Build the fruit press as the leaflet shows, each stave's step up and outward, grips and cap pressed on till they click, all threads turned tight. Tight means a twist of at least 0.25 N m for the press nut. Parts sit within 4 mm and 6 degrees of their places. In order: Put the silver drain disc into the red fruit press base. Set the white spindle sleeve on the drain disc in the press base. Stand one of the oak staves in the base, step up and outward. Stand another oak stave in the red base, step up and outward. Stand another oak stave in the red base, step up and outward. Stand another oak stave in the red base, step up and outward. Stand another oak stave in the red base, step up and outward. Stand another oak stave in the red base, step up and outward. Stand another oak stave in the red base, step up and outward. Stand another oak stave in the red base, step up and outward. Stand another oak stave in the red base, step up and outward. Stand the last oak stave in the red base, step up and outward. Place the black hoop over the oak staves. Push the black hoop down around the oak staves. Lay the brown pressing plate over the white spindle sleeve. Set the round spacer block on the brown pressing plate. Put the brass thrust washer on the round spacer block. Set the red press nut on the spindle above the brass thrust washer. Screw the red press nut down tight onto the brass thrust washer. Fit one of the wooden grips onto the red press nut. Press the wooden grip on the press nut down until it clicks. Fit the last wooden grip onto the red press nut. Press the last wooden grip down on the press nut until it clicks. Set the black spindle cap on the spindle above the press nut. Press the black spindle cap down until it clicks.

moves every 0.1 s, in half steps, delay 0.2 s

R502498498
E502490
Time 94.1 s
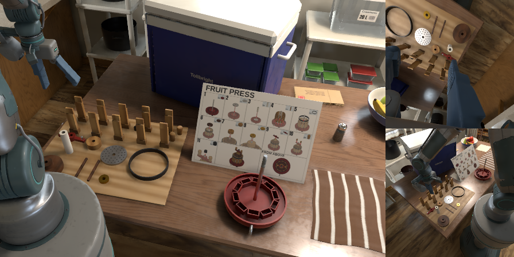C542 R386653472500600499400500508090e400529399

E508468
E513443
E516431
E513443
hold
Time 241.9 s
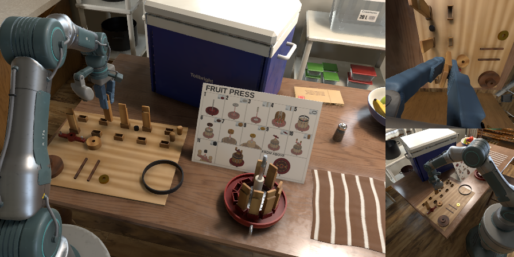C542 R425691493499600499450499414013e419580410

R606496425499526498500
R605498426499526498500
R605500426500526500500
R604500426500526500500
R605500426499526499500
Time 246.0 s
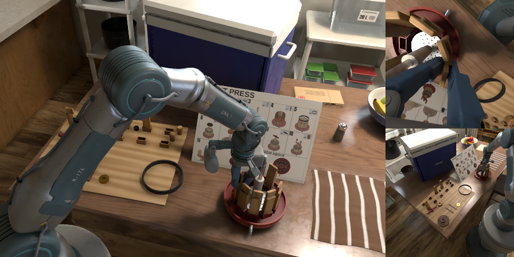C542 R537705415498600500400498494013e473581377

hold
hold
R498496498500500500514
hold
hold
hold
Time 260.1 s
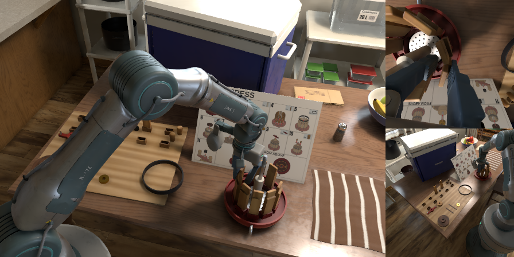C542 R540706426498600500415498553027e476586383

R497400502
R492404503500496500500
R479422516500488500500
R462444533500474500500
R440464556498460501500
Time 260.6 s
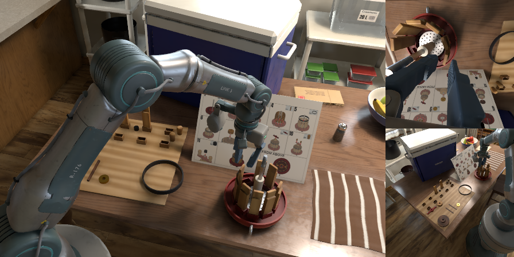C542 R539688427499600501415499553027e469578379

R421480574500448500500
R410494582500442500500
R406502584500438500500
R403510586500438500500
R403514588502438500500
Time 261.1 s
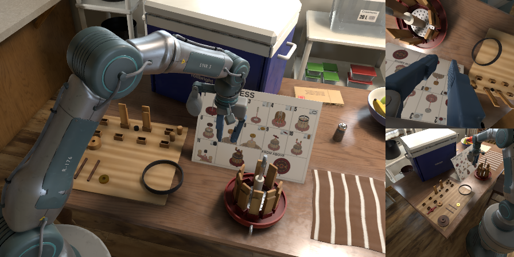C542 R523677442499600500401499517027e459575383

R405518587502438500500
R406520585502438500500
R406524585501440502500
R406526584501440503500
R405526584502438501500
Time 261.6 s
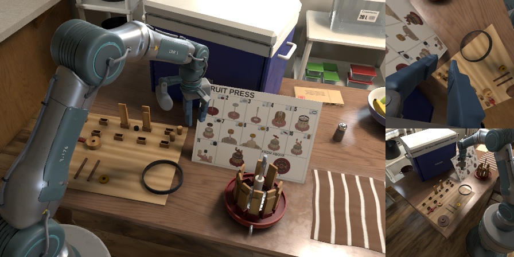C542 R498682465500600499408500460027e450576394

R405526584503438500500
R407528583500440500500
R409530581500442500500
R417528574501448502500
R429524561503456501500
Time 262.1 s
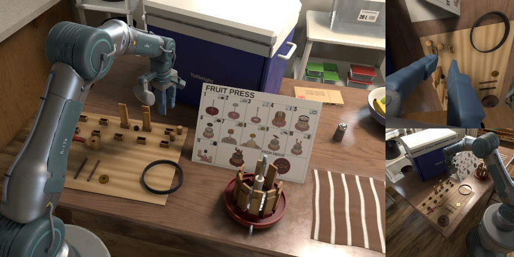C542 R474689488500600499444499417027e441584409

R445518545503466501500
R462512532503476501500
R480504518502486499500
R491500506
hold
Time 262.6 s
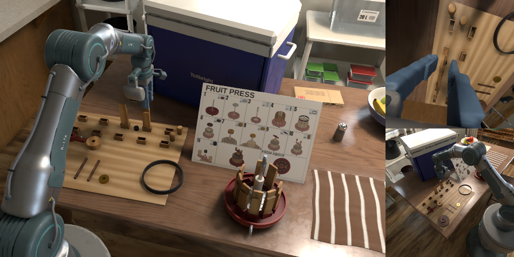C542 R457696503499600499478499403027e435592419

hold
hold
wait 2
R499498496
hold
R500498498
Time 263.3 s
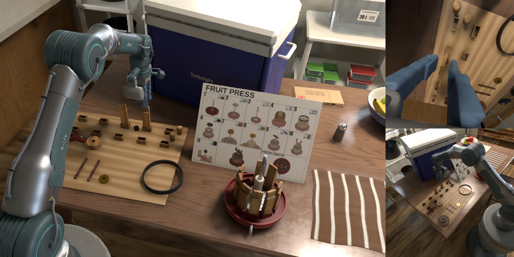C542 R456696504500600499480499402027e434593420

hold
R500498498
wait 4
R498514498
R498532500
R498546500
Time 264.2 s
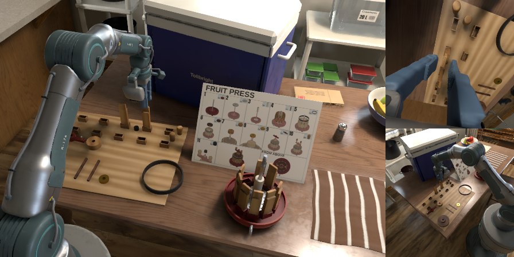C542 R457696504500600499480499402027e434593420

R498550500500498502500
R500546498
R500540498500500500500
R500526500
R498516502
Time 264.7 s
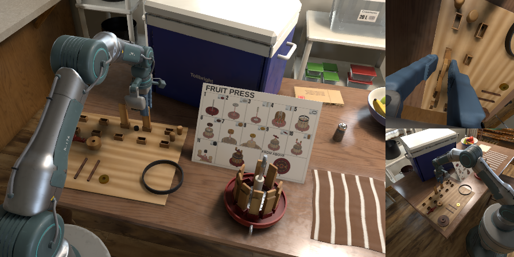C542 R457708504499600499481499402027e435598423

hold
R498500498
hold
R500498498500500500473
R500498498
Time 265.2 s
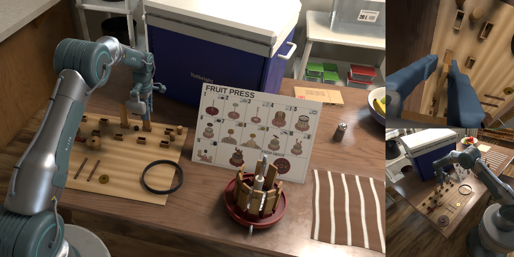C542 R457712505499600499481499402027e436601425

hold
hold
hold
hold
hold
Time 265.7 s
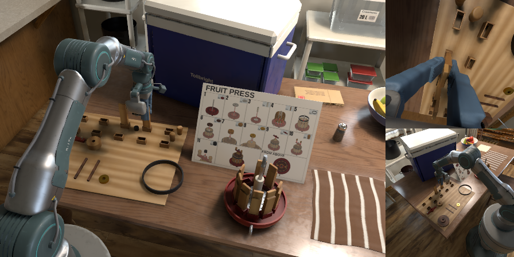C542 R457713504499600499481499402013e436601425

hold
R498472498
R500446498
R509420494500506500500
R522410487500516500500
R546406476500532500500
R570412465500548500500
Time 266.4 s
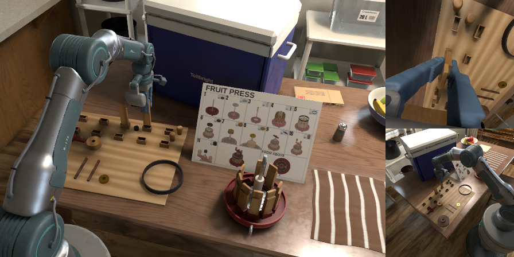C542 R458701504499600499477499403013e435596422

R589424456500560500500
R597434448500568500500
R601444440499572498500
R604452435499574498500
R603462433499576499500
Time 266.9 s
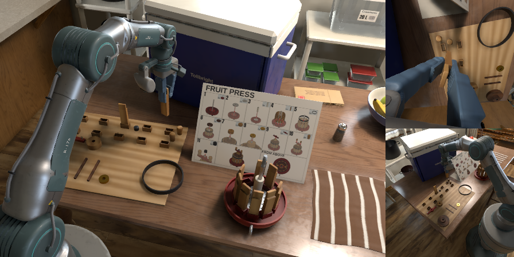C542 R479681494499600500433499426013e442587412

R602468431498578499500
R598476425498578499500
R598480422500578500500
R594486419500578500500
R593494417498580500500
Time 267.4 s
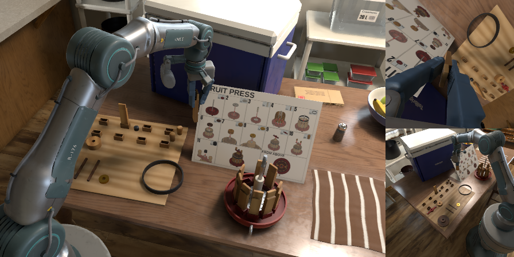C542 R506673476499600499401499487013e453583402

R591504413498580498500
R589512410498578499500
R583520408499576498500
R581532409499576498500
R573550414499570498500
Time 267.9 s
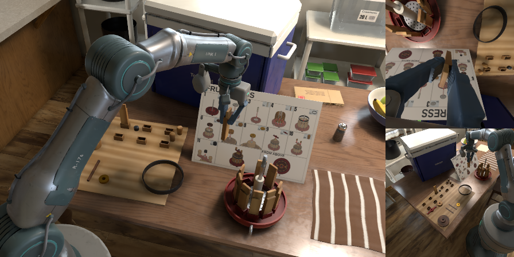C542 R531674454498600499417499556013e464583392

R562566423499560499500
R543576442500546497500
R526576460499530497500
R510564478501516498500
R504544491
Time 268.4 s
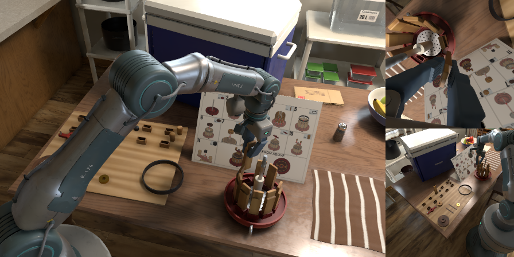C542 R548690435498600500458500591013e475588385

R500520496
hold
R498496499500500500500
hold
R498496499
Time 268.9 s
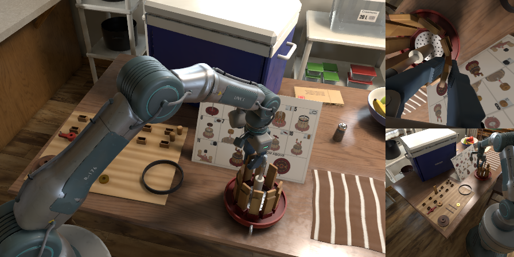C542 R549699433499600500462500593013e479591385

hold
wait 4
R496496499
hold
hold
hold
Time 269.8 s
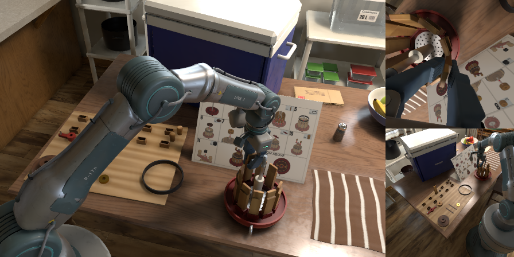C542 R549699433499600500462500593013e479591386

R496508499
R496518499501500498500
R497524497
R497522497
R497524497
R498522499
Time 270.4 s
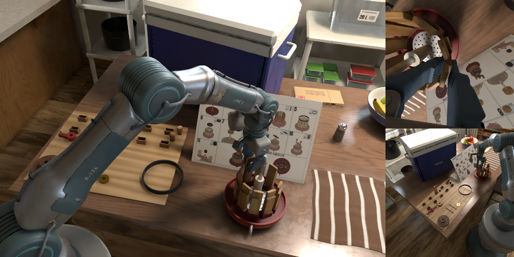C542 R548703433499600500462500593013e479592386

R498514499
hold
hold
R497496497500500500514
hold
hold
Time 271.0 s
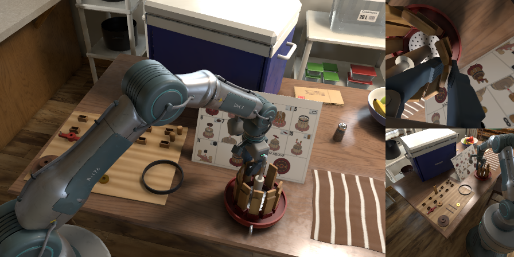C542 R548707433499600500462500593013e481594387

hold
R498494499
R497478501
R497454501
R497424501
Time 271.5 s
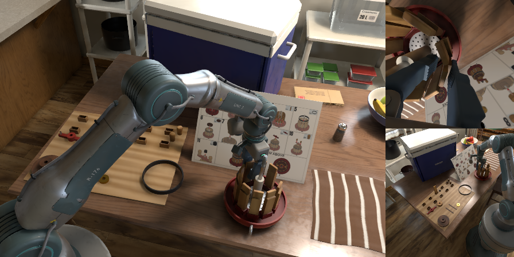C542 R548707433499600500462500593027e480594387

R498406499
R496400500
R489408506500502500500
R468428520500504500500
R445450536500508500500
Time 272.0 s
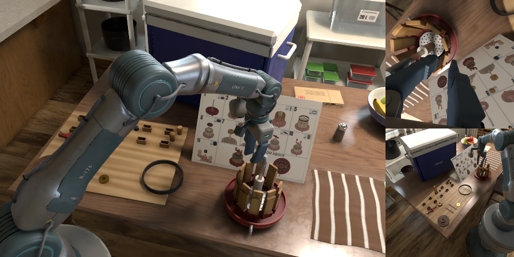C542 R548686434500600500463500593027e476587384

R420470553500510500500
R407480564500514500500
R398492569500514500500
R395500570499514502500
R395506570499514502500
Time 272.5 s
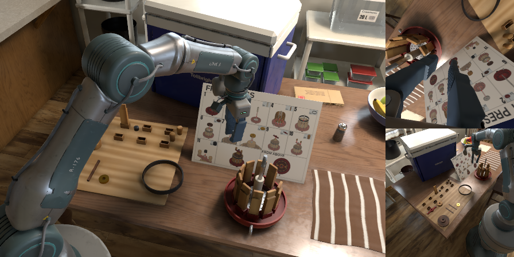C542 R530676447500600500471500596027e465580386

R395510570500516500500
R396512569502516500500
R395512567502514500500
R398514569502514502500
R398518571500514502500
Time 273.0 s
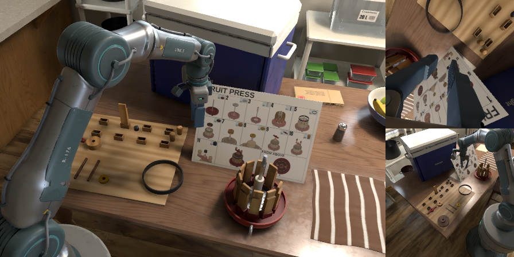C542 R503679465500600499485501599027e453577394

R398520569500514500500
R396520568502514500500
R396520566502514500500
R398522567502514502500
R398524570500514502500
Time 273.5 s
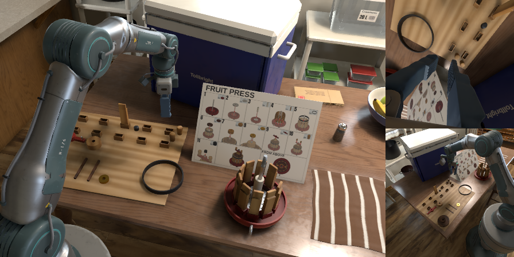C542 R476685484500600499498501600027e442580404

R398522569500514500500
R397524567502514500500
R401524566502514500500
R410522560502512502500
R422520551502510502500
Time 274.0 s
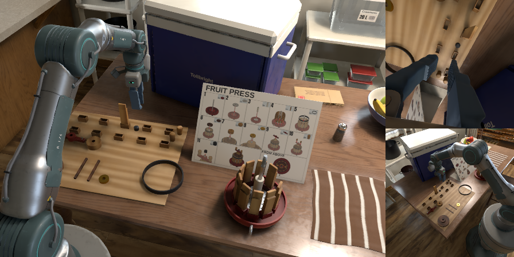C542 R450692502501600498511502599027e431588416

R445514537502508502500
R464508525500506500500
R482502512
hold
R500496498502500502500
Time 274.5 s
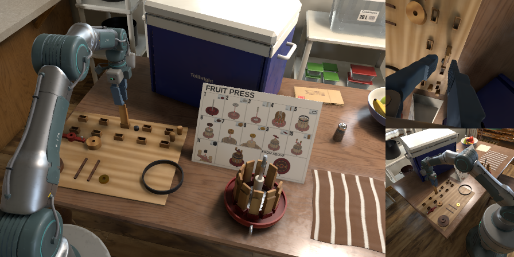C542 R434696513501600498519502598027e424597425

hold
hold
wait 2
R502498498
hold
R501498496
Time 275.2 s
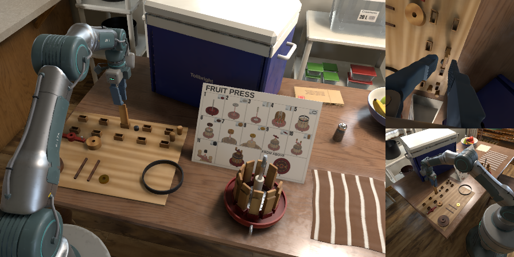C542 R434696513500600499519501598027e423598425

hold
hold
hold
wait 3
R500514498
R500532498
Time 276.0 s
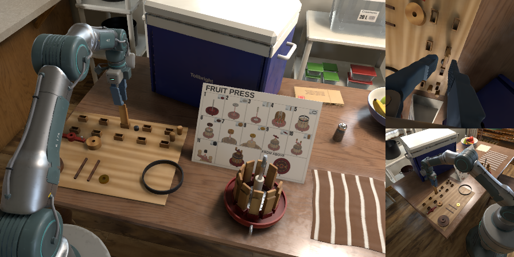C542 R434696513500600499519501598027e424598425

R500548498
R499550496
R501548496
R500540498
R499528496
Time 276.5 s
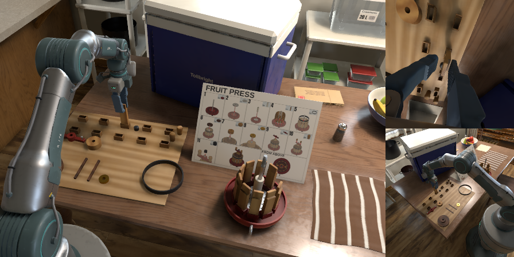C542 R434707513500600498519502598027e424601427

R499516494
R499504496
hold
hold
R500496498500500500473
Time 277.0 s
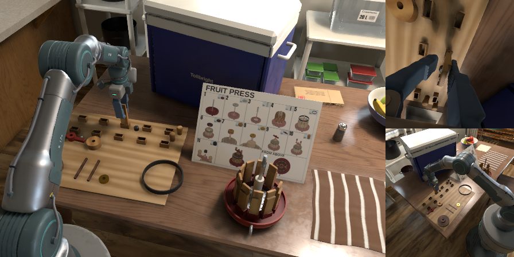C542 R434713512500600499519501598027e424604429

hold
hold
hold
hold
hold
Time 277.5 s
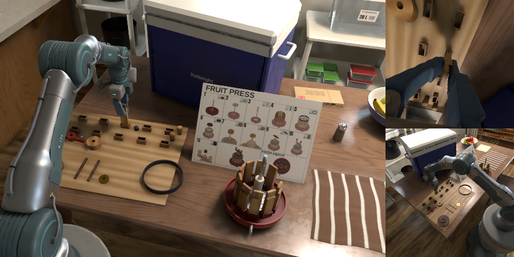C542 R434713513500600499519501598013e424604429

R499474496
R499450496
R503426495
R509420492500502500500
R529422480500508500500
R552434463500514500500
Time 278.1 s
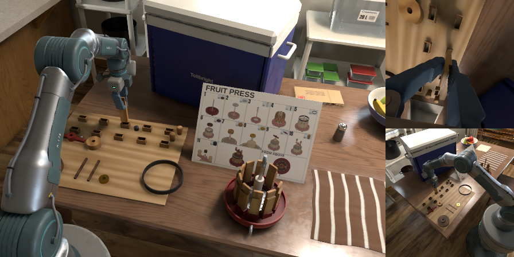C542 R434704512500600499519501598013e424600427

R576440446500520500500
R589444438500524500500
R595448434500526500500
R597452432499526498500
R599456430499526498500
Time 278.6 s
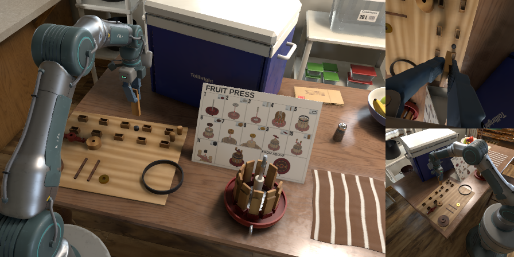C542 R452686501499600500535501594013e430587416

R600458430497528499500
R599462430497528499500
R600464429499526498500
R599464429500526500500
R598464428500528500500
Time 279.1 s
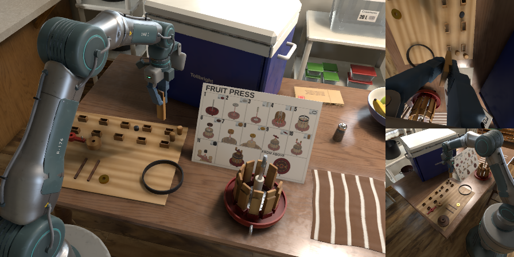C542 R478675483499600499557501582013e440579403

R600468429499528498500
R600470429499528499500
R600472428499528499500
R601474427500528497500
R600476427500528497500
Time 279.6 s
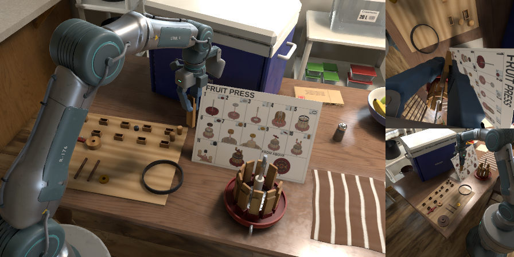C542 R505667465498600500576501565013e450575393

R602476428498526499500
R602480428498526499500
R602484428498528499500
R601486427501528498500
R599492426501528498500
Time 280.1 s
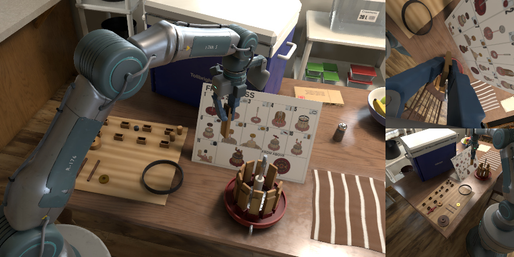C542 R533662446499600499590501544013e462577386

R600496426499528497500
R601504426498528499500
R598514430500528500500
R591528434500526498500
R568544449498518498500
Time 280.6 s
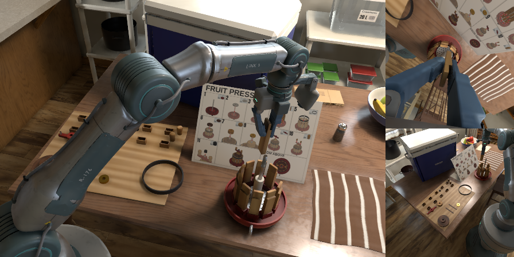C542 R560662427498600500598502520013e477586380

R545562465498512498500
R520584484
R505602492500502498500
R498604498
R496594498
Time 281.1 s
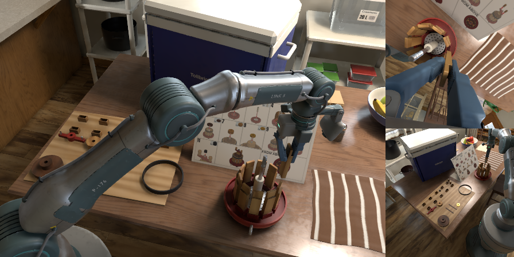C542 R574679418499600499600501507013e489598378

R496570498
R496544498
R496518498
hold
R498496500
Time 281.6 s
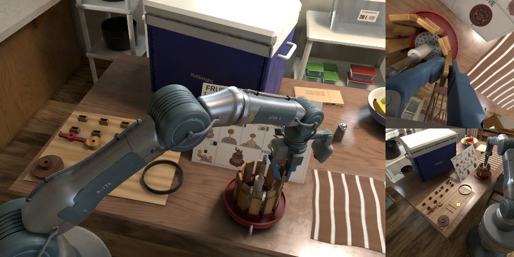C542 R574699418499600499600501507013e492604379

hold
hold
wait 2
R496496498
R494494498
hold
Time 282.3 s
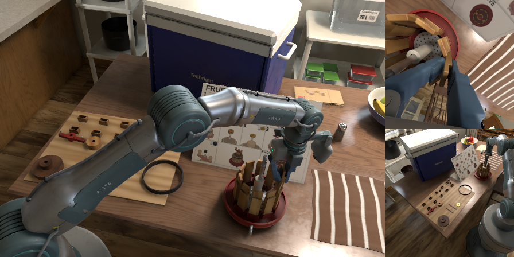C542 R574699418499600500600501507013e493604379

hold
R498498498
hold
hold
hold
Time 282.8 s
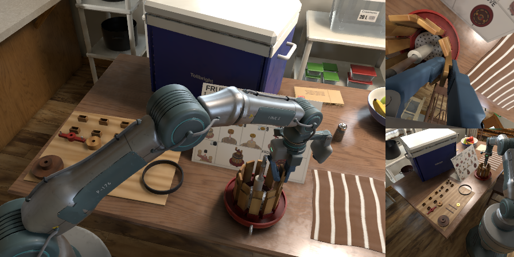C542 R573699418499600499600501507013e492603379

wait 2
R496506498
R496516498
R498522498
R498522500
R498524498
R496522498
